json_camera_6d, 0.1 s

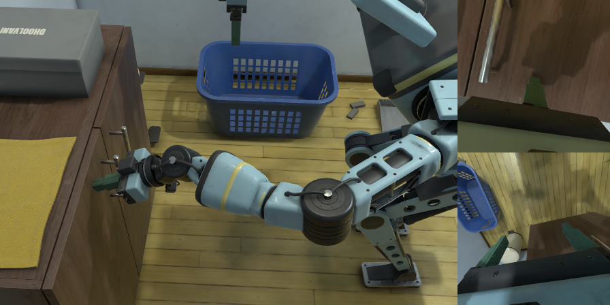R 20 -315 1261, -1 66 75, -5 75 -66, 110. L -284 72 1114, -91 23 34, -5 75 -66, 0. Camera 1628, 1 -66 -75
{"right": {"position": [0.020, -0.315, 1.261], "rotation": [0.999, 0.042, -0.026, -0.049, 0.747, -0.663], "gripper": 0.110}, "left": {"position": [-0.284, 0.072, 1.114], "rotation": [0.407, 0.618, 0.673, -0.054, 0.752, -0.657], "gripper": 0.000}}

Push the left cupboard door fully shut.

{"right": {"position": [0.018, -0.315, 1.262], "rotation": [0.999, 0.041, -0.028, -0.050, 0.747, -0.663], "gripper": 0.110}, "left": {"position": [-0.291, 0.072, 1.114], "rotation": [0.403, 0.618, 0.675, -0.051, 0.752, -0.658], "gripper": 0.000}}
